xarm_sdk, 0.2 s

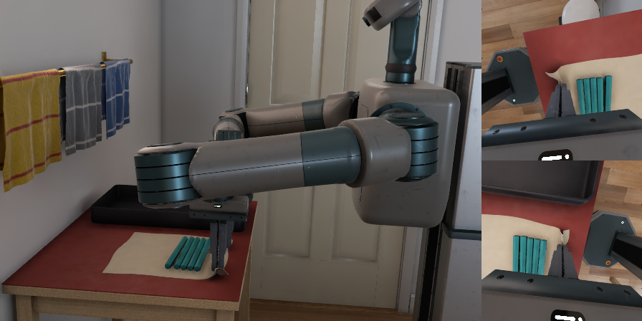R 435 -82 13, 0 0 -100, -100 -1 0, 2. L 435 62 13, 0 0 -100, 100 0 0, 3. Base. Camera 272 1220 539, 10 -97 -23, -99 -11 3
right.set_servo_cartesian([435.5, -81.8, 13.2, 179.8, -0.1, -89.6])
right.set_gripper_position(12)
left.set_servo_cartesian([435.0, 61.5, 13.3, -179.9, -0.1, 90.0])
left.set_gripper_position(18)
base.move(0.0, 0.0, 0.0)

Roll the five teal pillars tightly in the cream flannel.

right.set_servo_cartesian([436.1, -82.4, 10.4, 179.9, -0.2, -89.7])
right.set_gripper_position(0)
left.set_servo_cartesian([436.0, 62.1, 10.5, -180.2, 0.1, 90.0])
left.set_gripper_position(31)
base.move(0.2, -0.1, 0.0)
